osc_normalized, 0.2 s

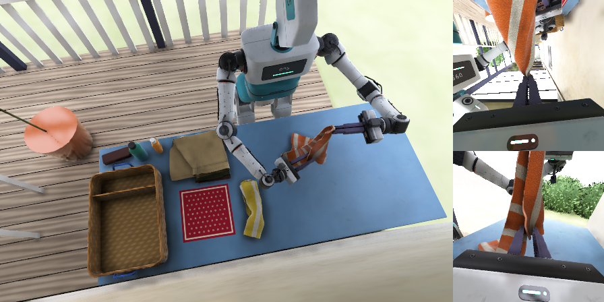R 520 56 148, -29 95 -14, 96 29 0, 23. L 497 102 379, -13 -99 0, 99 -13 0, 3. Base. Camera 850 -400 1296, -37 6 -93, 22 98 -3

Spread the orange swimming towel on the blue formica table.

[0.000, 0.000, 0.000, 0.000, 0.000, 0.000, 1.00, 0.000, 0.000, 0.000, 0.000, 0.000, 0.000, 1.00, 0.000, 0.000, 0.000]
